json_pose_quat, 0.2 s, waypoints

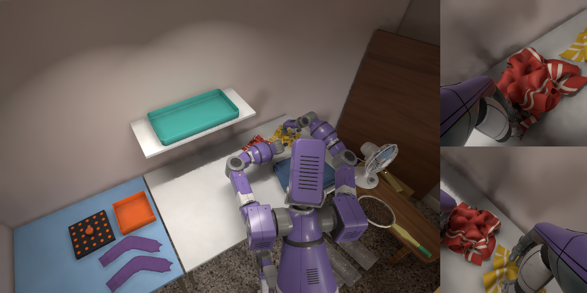R 721 -121 113, 0 0 -100, 80 60 0, 31, tips 15 24 124, 21 70 126, 4 70 125, -12 71 122. L 641 45 15, 1 1 -100, -83 -56 -1, 0, tips 15 -37 125, 21 -49 125, 4 -47 125, -13 -47 122. Base. Camera -429 367 1329, 67 -4 -74, -9 -99 -3
{"right": {"position": [0.721, -0.121, 0.113], "rotation": [0.001, 0.448, 0.894, 0.002], "gripper": 0.031, "thumb": [0.015, 0.024, 0.124], "index": [0.021, 0.070, 0.126], "middle": [0.004, 0.070, 0.125], "ring": [-0.012, 0.071, 0.122]}, "left": {"position": [0.641, 0.045, 0.015], "rotation": [0.006, -0.883, 0.470, -0.003], "gripper": 0.000, "thumb": [0.015, -0.037, 0.125], "index": [0.021, -0.049, 0.125], "middle": [0.004, -0.047, 0.125], "ring": [-0.013, -0.047, 0.122]}, "base": [0.000, 0.000, 0.000]}

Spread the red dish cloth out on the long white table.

{"right": {"index": [0.021, 0.070, 0.125]}, "left": {"position": [0.640, 0.046, 0.027], "rotation": [0.003, -0.873, 0.488, 0.001], "thumb": [0.020, -0.078, 0.102], "index": [0.018, -0.025, 0.112], "middle": [0.005, -0.036, 0.119]}}
